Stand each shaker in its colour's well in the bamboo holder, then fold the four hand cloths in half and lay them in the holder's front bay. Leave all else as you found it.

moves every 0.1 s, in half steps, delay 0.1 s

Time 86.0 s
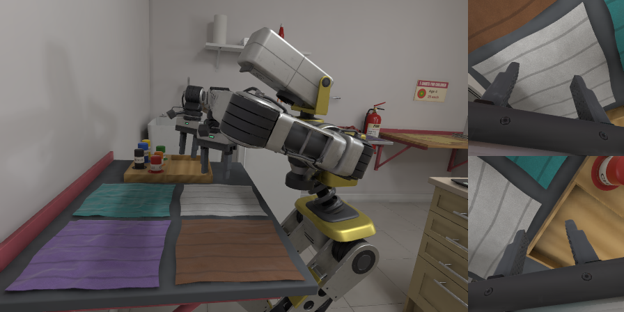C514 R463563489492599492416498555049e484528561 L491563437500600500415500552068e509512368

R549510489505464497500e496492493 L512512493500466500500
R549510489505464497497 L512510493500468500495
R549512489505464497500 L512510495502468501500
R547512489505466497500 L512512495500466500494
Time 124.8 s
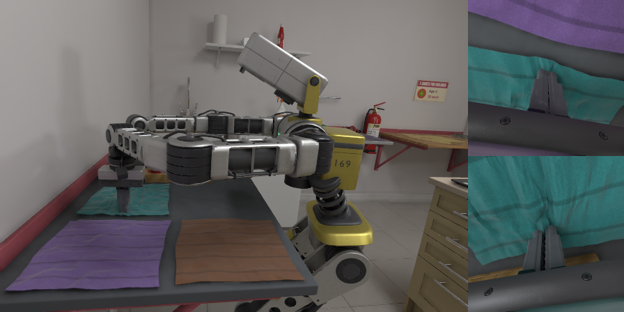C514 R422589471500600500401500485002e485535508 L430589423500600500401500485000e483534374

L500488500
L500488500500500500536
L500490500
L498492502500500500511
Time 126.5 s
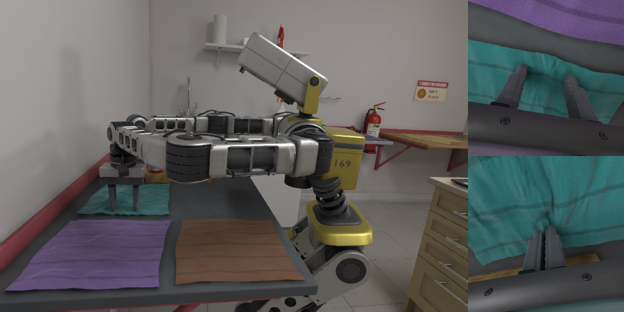C514 R422589471500600500401500485002e485535508 L430588425500600500401500485048e482534375

L500506500
L500504500
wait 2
L500504500500500500495
hold
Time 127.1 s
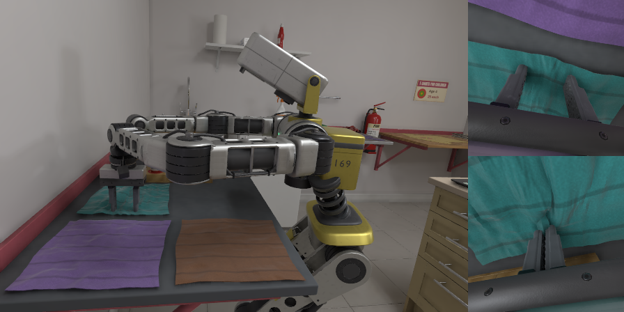C514 R422589471500600500401500485002e485535508 L430589425500600500401500485048e482534375

hold
hold
L498504500500500500494
hold
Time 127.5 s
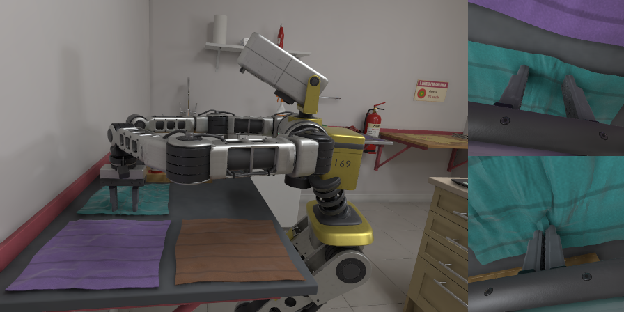C514 R422589471500600500401500485002e485535508 L430589425500600500401500485038e482534375

hold
R500504500
L500504500500500500495
hold
hold
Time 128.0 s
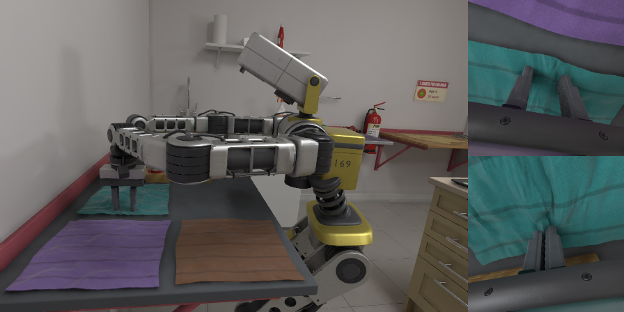C514 R422589471500600500401500485002e485535508 L430589425500600500401500485033e482534375

hold
L500504500500500500495
hold
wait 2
L500504498500500500493
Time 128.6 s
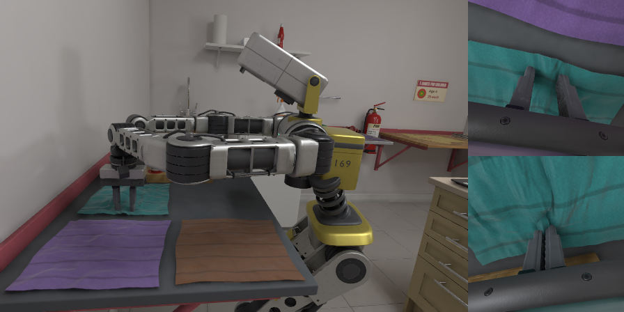C514 R422589471500600500401500485002e485535508 L430589425500600500401500485028e482534375

hold
hold
hold
L498504500500500498493
hold
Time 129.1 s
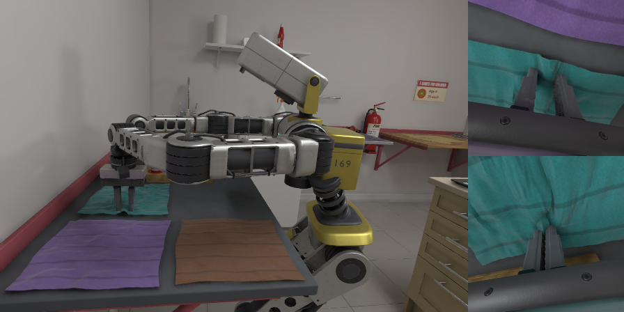C514 R422589471500600500401500485002e485535508 L429589425500600500401500485015e482534375

hold
hold
L500504500500500500495
hold
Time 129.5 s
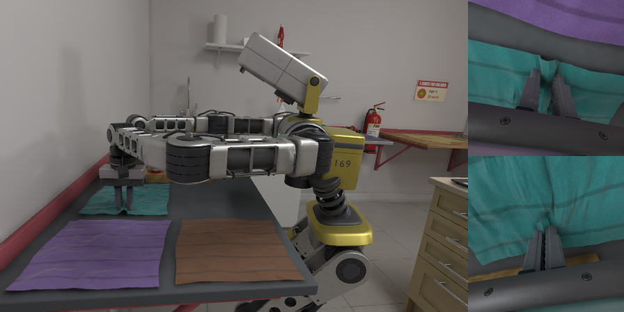C514 R422589471500600500401500485002e485535508 L429589425500600500401500485011e482534376

hold
hold
L502504500500500500495
L502504500500500500495
hold
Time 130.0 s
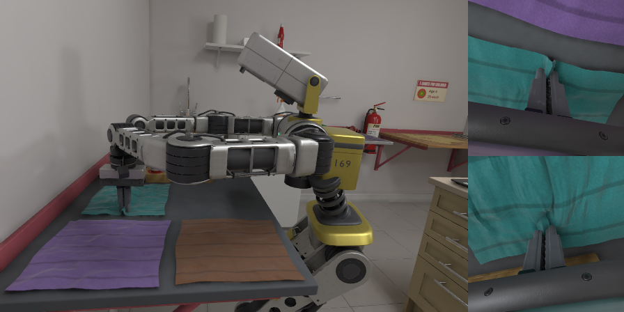C514 R422589471500600500401500485002e485535508 L429589425499600500401499485003e482534375

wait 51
R500500502 L502500498
R500494502 L502494498
R500486500 L500486498
R500478500 L500476498
R500470500 L500470498e500480500
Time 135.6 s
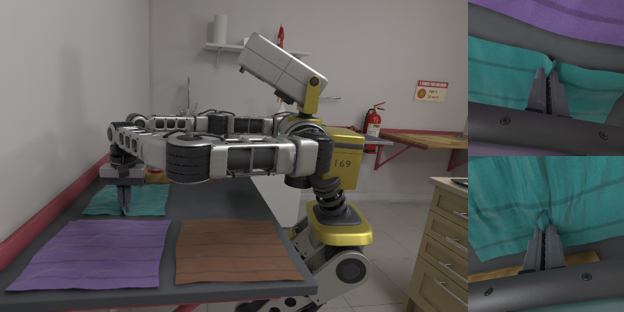C514 R422587472500600500401500485002e485533508 L430587425500600500401500485003e482533375

R502466500 L502466496e502476498
R502464500 L502462496
R504462500 L504460498
R506456501 L506454497
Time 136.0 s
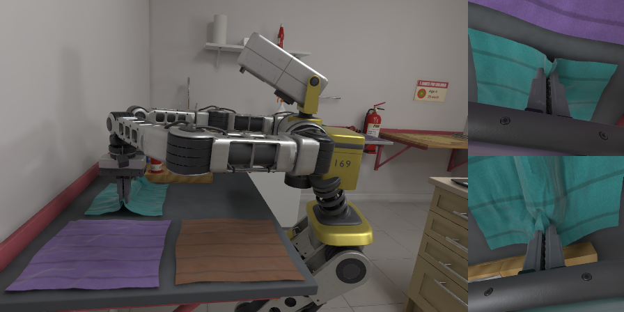C514 R423581471500600500401500485002e485531508 L430581424500600500401500485003e482529375

R508454503500500500500 L510454497
R510452503 L510452499
R512450503e503468514 L512450501
R519450506 L520450502
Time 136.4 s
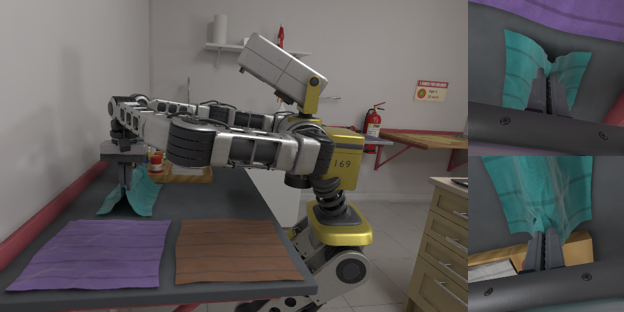C514 R424570472500600500401500485002e485526510 L431570424500600500401500485003e483525374

R525450510500500502500 L527450506
R533452511498500504500 L533452507498500502500
R539456515498500504500 L539454511498498504500
R544458516500500504500 L545458514499498506500
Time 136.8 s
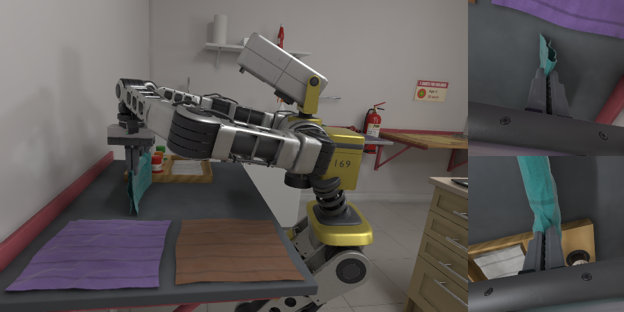C514 R430560473498600499401498485002e485520518 L437560425499600500401499485003e484520373

R544462522500500504500 L548462520499500506500
R545468530501498506500 L547470528499500506500
R545476538499498506500 L545476536499500506500e506472503
R546484546499500506500 L546482544499498506500e505462512
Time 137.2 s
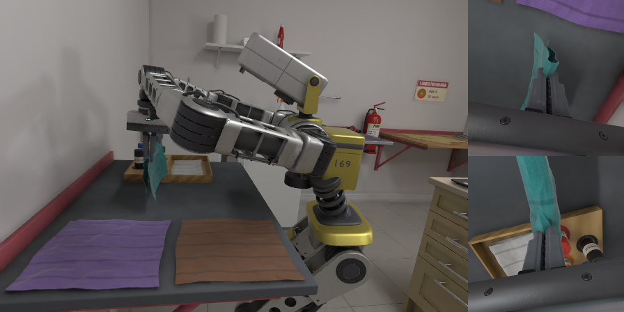C514 R440551478493600499402493484002e488517535 L448551431493600499401493485003e487514371

R544488550501500506500 L546488548499498506500e502468518
R538492547501500506500e526496564 L540494547499500506500
R532494541501500506500 L533496539499500506500
R525496532500500504500 L525496530
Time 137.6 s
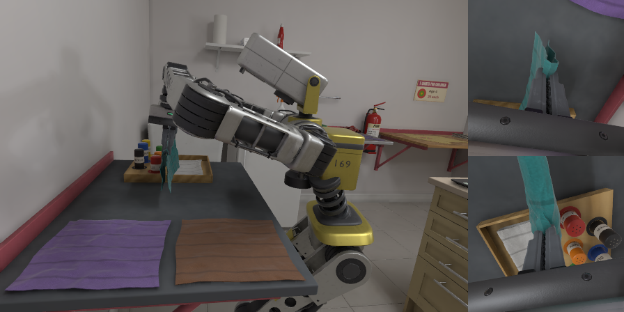C514 R448548487488599498402488484002e492517546 L456549439489599498402488484003e487510374

R516498521500500502500 L516498519498500502500
L507500509
R500502504 L502500502500500500500
hold
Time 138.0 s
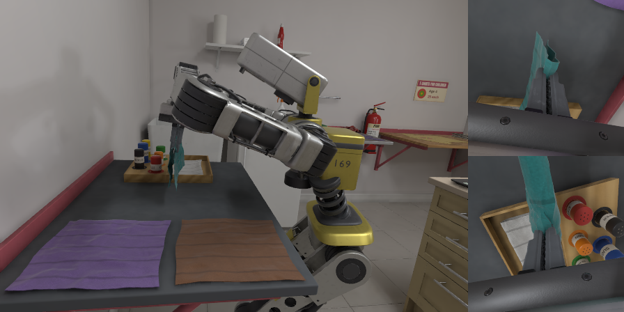C514 R452548492486599498402486484002e494517551 L460548444486599497402486484003e486508377

L500502500
hold
hold
hold
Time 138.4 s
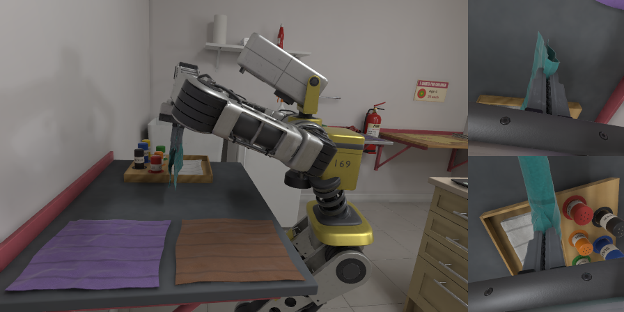C514 R452548492487599498402486484002e494517552 L460548444486599498402486484003e486508377

hold
hold
hold
hold
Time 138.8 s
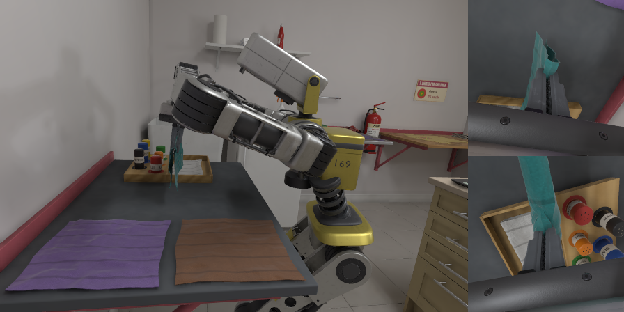C514 R452548492487599498402486484002e494517552 L460548444486599498402486484003e486508377

hold
hold
hold
hold
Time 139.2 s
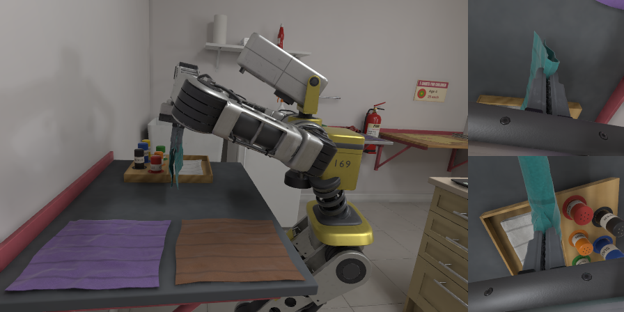C514 R452548492487599498402486484002e494517552 L460548444486599498402486484003e486508377

hold
hold
hold
hold
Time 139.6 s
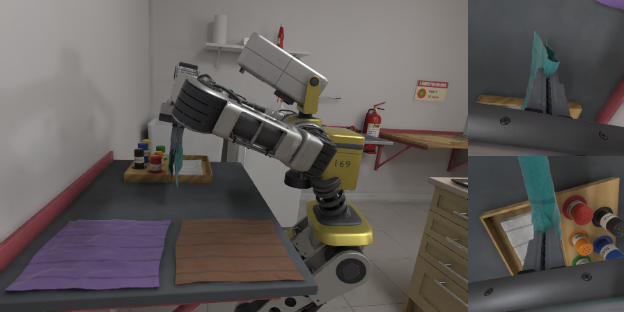C514 R452548492487599498402486484002e494517552 L460548444486599498402486484003e486508377

hold
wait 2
R500500502
R499500510500500502500 L499502508
R496500520 L496502518498500502500
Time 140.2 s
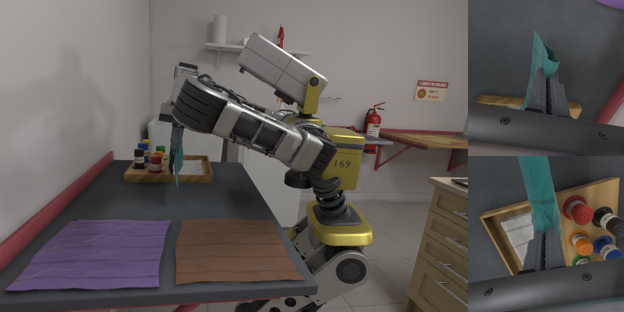C514 R452548492487599498402486484002e494517552 L460548444486599498402486484003e486508377

R491502537500500504500 L491502535498500504500
R486502549501500506500 L488502549499500506500
R483502564499500508500 L485502563499500508500
R484502574499500508500 L484502572499500508500
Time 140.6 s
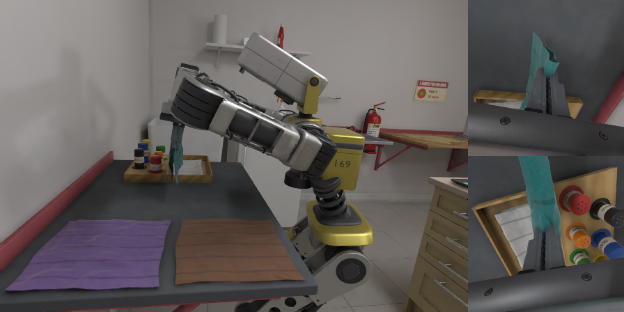C514 R450548498484599497403484484002e497518557 L458548451484599497403483484003e484507383

R483502578499500510500 L482502576499500508500
R482500576499500510500 L482502576499500508500
R482500576499500508500e536506541 L482502576499500510500
R482502576501500508500e537504539 L482502576499500510500
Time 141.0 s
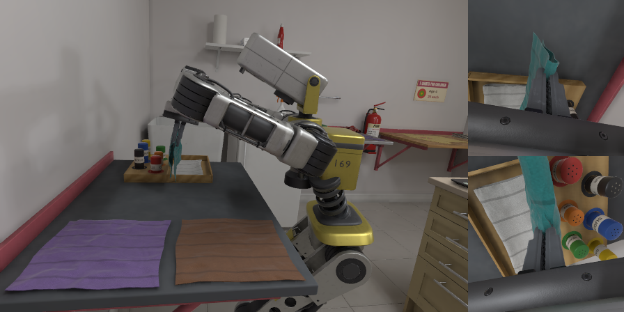C514 R447548514477597496404477484002e504521567 L455548466478597496404478484003e481506398

R482502576501500510500 L482502576497500510500
R482500576499500510500 L482502574497500508500
R482500576499500510500 L482502574499500510500
R482502572499502508500 L482502572499500510500
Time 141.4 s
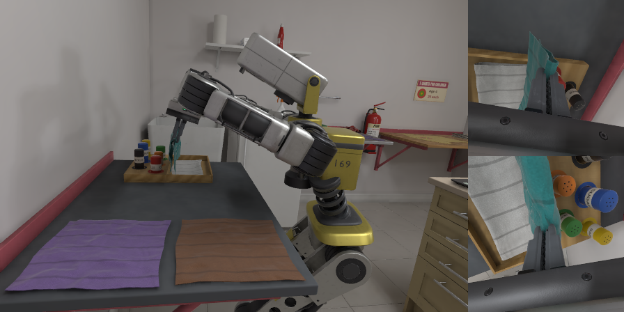C514 R443548530471596494406470484002e511523575 L451548482472596495406471484003e481505415

R481504564501502510500 L481504564499500510500
R481506556501500510500 L481508556499500510500
R480510546499500510500 L480512544499500510500
R481514536499500510500 L481516534497500510500
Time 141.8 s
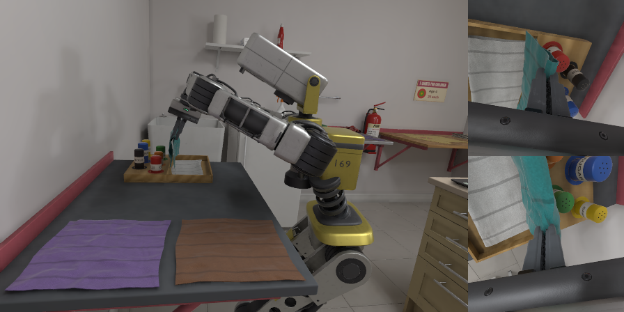C514 R439549545464593493408463484002e518526580 L447549497464593494408464484003e485506432

R484518523499500508500 L482520522497500510500
R485520513501502508500 L485522513499500508500
R488520505501502506500 L488520505
R492518501500500504500 L492520501498500504500
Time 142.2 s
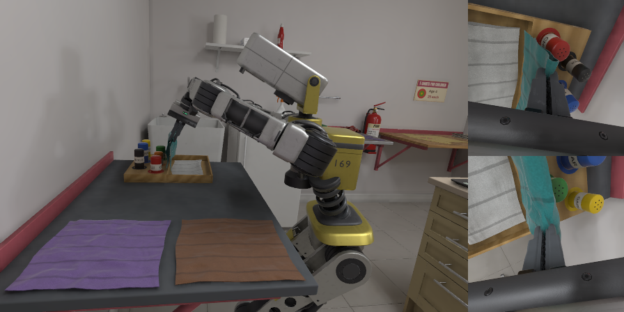C514 R435553550458591493411458485002e520529581 L443553502459591493410458485003e486509436

R494514499 L494516499
R496510498500502502500 L496510498
hold
L498504498
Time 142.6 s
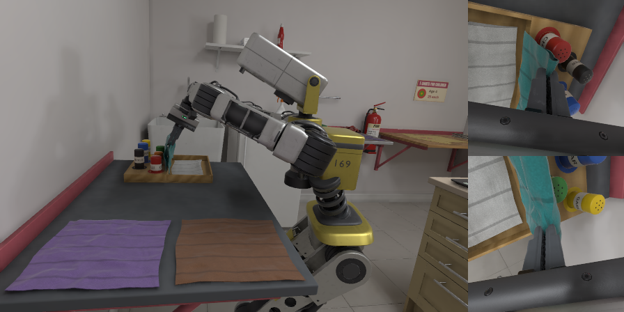C514 R434556550457590493411456485002e520530581 L443555502457590493411457485003e485509436

R500500500500500500500
hold
hold
hold
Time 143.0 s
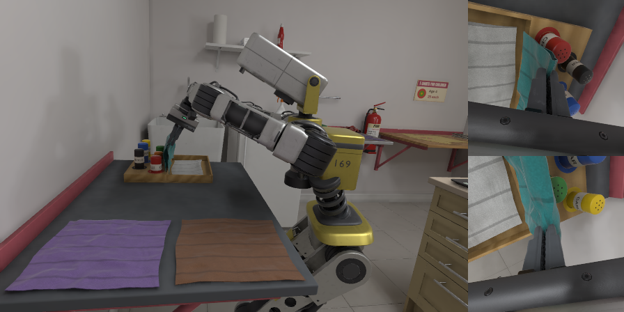C514 R434556550457590492411456485002e520530582 L442556502457590493411457485003e485510436

hold
R502502500 L502502498
R504504500 L504504500
R508508499500500502500 L508508499500500502500
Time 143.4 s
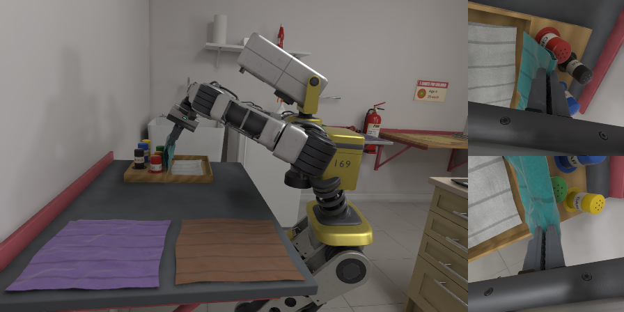C514 R434556550457590492411456485002e520530582 L442556502457590493411457485003e485510436

R512510501 L512512501
R516512503 L514514501498500502500
R516514503500500502500 L516516503
R518516502 L518518502498500502500
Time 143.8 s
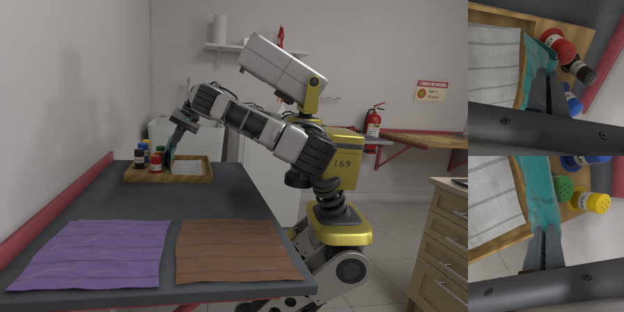C514 R437558550456589492412455485002e523531583 L445558502456589493412455485003e485510435

R518516502500502504500 L520518502498500504500
R518514502498502504500 L518518502498500504500
R520516502498500504500 L518516502498500504500
R520516502 L520518502
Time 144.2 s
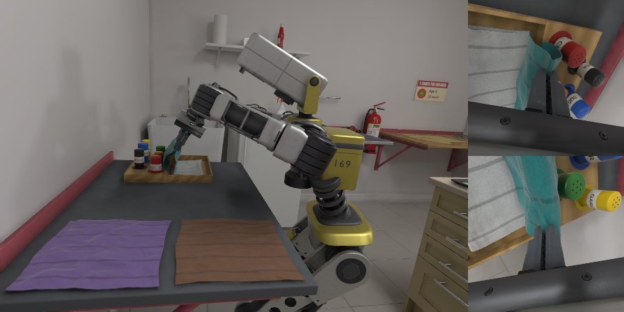C514 R440561551454588492413453485002e528532586 L449561503454588492413453486003e485510436

R518516502500500504500 L520518502498500504500
R518516502 L520518502
R520518502498502504500 L520518502498500504500
R520516502499502506500 L520520502498500504500
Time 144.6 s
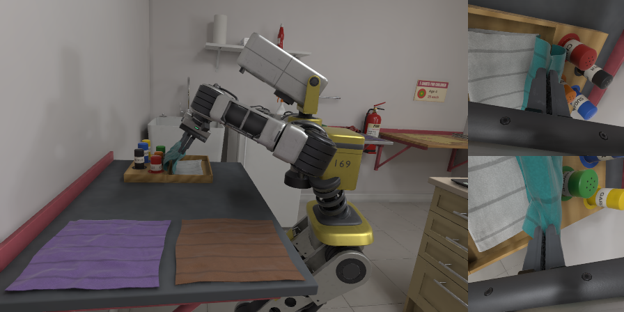C514 R445565551451587492414450485002e535534589 L453564504451587492414450486003e485510436

R520516502501500506500 L520520502498500504500
R518518502500500504500 L520520502498500504500
R518518502498500504500 L518518502499498506500
R518516502498500504500 L518516502
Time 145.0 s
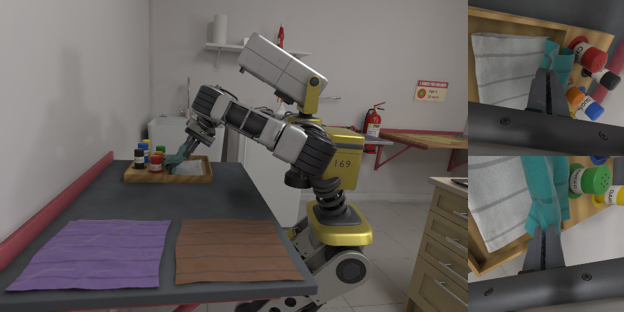C514 R449568552448585491417447485002e542535590 L457568504448585491416447486003e485511438

R516514503498500504500 L516514503498500504500
R510510501 L512512501
R506506499500502502500 L508508501
R504504500 L504506500
